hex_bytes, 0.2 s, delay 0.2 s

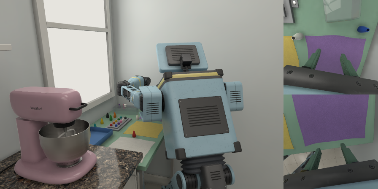R 224 525 1640, -10 99 3, 28 0 96, 56. L 20 514 1712, 0 100 0, 52 0 86, 56. Base. Camera 609, -1 24 97, 100 3 0

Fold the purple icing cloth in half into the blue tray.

89781F86480278F85D7D081E84887D7F980576E7C9800800800
